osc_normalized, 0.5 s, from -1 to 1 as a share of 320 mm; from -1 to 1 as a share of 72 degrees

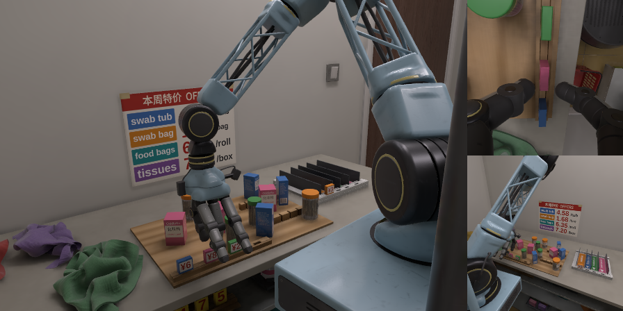R 473 158 86, -6 1 -100, -99 10 6, 24, tips 0 -25 176, 30 123 159, 0 22 178, -30 124 157. Camera -156 552 499, 76 -58 -28, -62 -79 -4

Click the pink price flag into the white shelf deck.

[-0.001, -0.001, -0.094, 0.000, 0.000, 0.000, 0.68, 0.000, 0.000, 0.000, 0.000, 0.000, 0.000, 0.000, 0.000, 0.000, 0.000, 0.000, 0.000]
